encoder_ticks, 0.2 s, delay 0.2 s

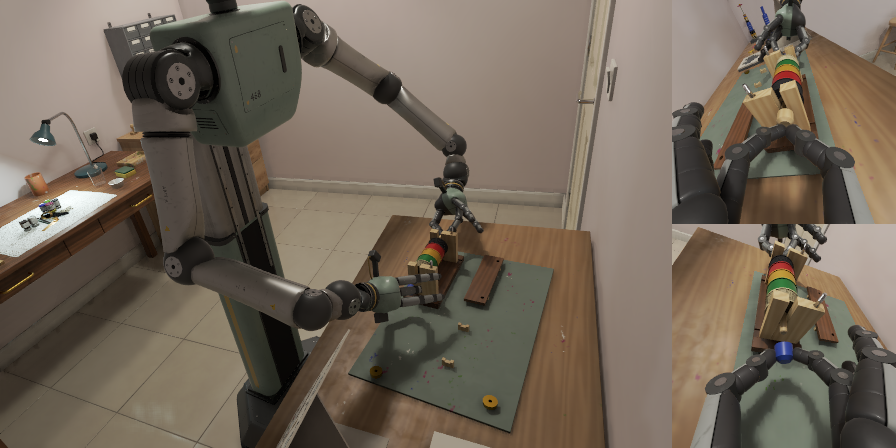R joints 3 20 -9 83 -68 -9 63, 469 -68 75, 23 83 -50, 91 0 41, 15, tips 0 -17 144, 23 78 145, 0 16 146, -23 77 145. L joints 26 49 -59 67 -42 46 74, 473 195 76, 15 -93 -33, -91 0 -42, 0, tips 0 10 144, 23 -91 138, 0 -4 146, -23 -91 138. Torso joints 891. Base. Camera 814 -811 762, -49 71 -51, 86 49 -15
2085,2278,1948,2994,1269,1949,2767,15,0,-17,144,23,78,145,0,16,146,-23,77,145,2349,2603,1375,2814,1572,2573,2894,0,0,10,144,23,-91,138,0,-4,146,-23,-91,138,891,0,0,2048

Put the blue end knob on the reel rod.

2086,2270,1946,2990,1276,1950,2765,0,0,5,133,23,78,145,0,-18,126,-23,78,145,2349,2603,1375,2814,1572,2572,2894,0,0,9,143,23,-91,138,0,-1,145,-23,-90,138,891,0,0,2048
